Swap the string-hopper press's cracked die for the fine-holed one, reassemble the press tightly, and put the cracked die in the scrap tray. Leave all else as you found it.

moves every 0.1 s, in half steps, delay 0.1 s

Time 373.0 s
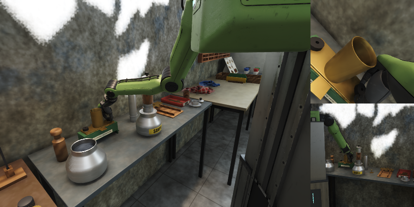C520 R437593458513597520417500556013t515527625i515565626m506544574r490540566e521532418

Rt501517494i503480493m500500499r500500499
Rt504532486i507465483m500500497r500500497
Rt505542479i509457475
R501498497498502501500t506544477i509457474m500500497r500500497
R500498500493514504500t507545476i510456473m500500497r500500497
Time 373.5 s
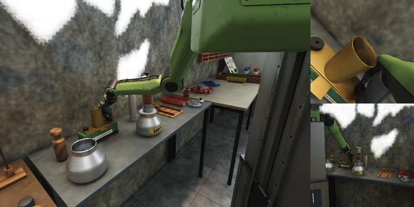C520 R437593458513597520417500556010t515529624i515563625m506544571r490540563e521532418

R499498503488528508500t507542478i509457474m500500497
R501498504484538513500t507539481i508459477m500500497r500501497
R503498505484542515500t507536483i507462480m500500497r500501497
R505498504484544520500t509533486i506466484m500500497
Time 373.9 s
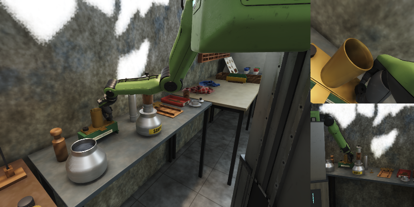C520 R437593458510599511427500569009t511529624i516563625m506544568r490540560e520531418

R506498506484544523500t511530488i505469486m500500497r500501498
R508498505485542524500t513528490i504471488m500500497r500501498
R509498503486540526500t514526490i503474489m500501498
R511500502486536530500t515525491i503476490m500501498r500501499
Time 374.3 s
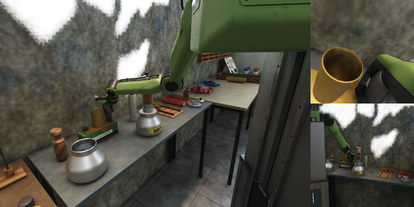C520 R436593458493600497454499589010t508529623i517562625m507544564r490542557e523531419

R510500501487532535500t515523493i500477491
R508502502487524535500t516523492i500475489
R511502502489518531500t516526491
R510500501493510519500
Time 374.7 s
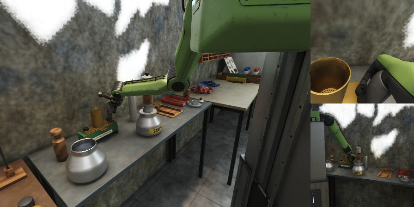C520 R437593459468594492473499596011t509528623i515563626m507545562r490543556e530532420

Rt516528490i505473489
R507500500t507528489i505471487
Rt506529488i505470486
Rt504522492i504477491
